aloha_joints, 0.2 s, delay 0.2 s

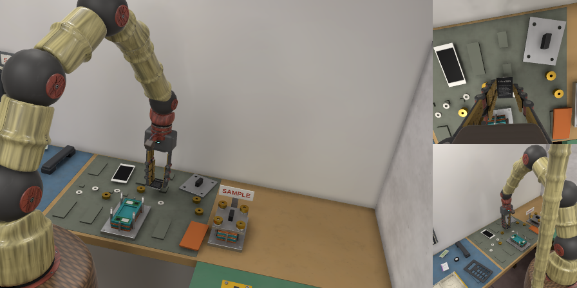R joints -5 22 31 90 0 37 -9, 606 53 61, 0 0 -100, 26 -97 0, 39. Torso joints 206. Base. Camera -430 -691 883, 78 41 -47, 52 -85 12
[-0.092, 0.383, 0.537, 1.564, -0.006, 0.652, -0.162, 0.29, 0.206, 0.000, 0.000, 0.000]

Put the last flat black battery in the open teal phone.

[-0.088, 0.148, 0.571, 1.791, -0.001, 0.629, -0.226, 0.27, 0.206, 0.000, 0.000, 0.000]
